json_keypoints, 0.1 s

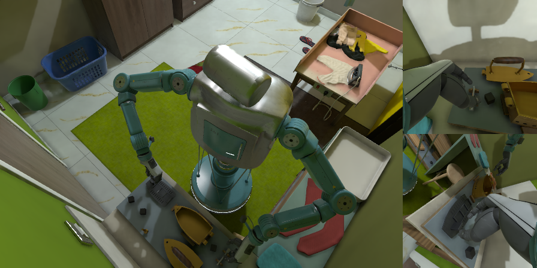R 387 -232 100, 33 -13 -94, 18 98 -7, 22, tips 15 21 124, 15 73 125, 6 44 75. L 483 232 123, 17 -54 -83, -96 -29 0, 22, tips 15 -21 124, 15 -73 126, 6 -43 75. Base. Camera 621 179 1274, -42 -25 -87, -52 86 1
{"right": {"points": [348.3, -216.7, 212.6, 383.5, -252.3, 101.5, 391.2, -211.4, 98.7], "thumb": [15.1, 21.4, 124.3], "index": [15.0, 72.5, 125.2], "middle": [6.1, 43.6, 74.7]}, "left": {"points": [463.4, 297.2, 222.4, 463.0, 226.2, 123.4, 503.6, 238.6, 123.5], "thumb": [15.3, -20.6, 124.1], "index": [15.3, -72.9, 125.5], "middle": [6.1, -43.2, 74.6]}, "base": [0.0, 0.0, 0.000]}

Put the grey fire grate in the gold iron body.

{"right": {"points": [354.9, -219.8, 192.6, 390.3, -254.4, 81.5, 397.5, -215.5, 78.7], "thumb": [15.1, 24.4, 124.3], "index": [15.0, 70.5, 125.2], "middle": [6.0, 43.3, 74.0]}, "left": {"points": [463.4, 297.1, 222.4, 463.1, 226.1, 123.4, 503.7, 238.4, 123.4], "thumb": [15.3, -20.4, 124.1], "index": [14.9, -72.9, 125.3], "middle": [6.1, -43.2, 74.2]}, "base": [-0.1, -0.2, 0.000]}
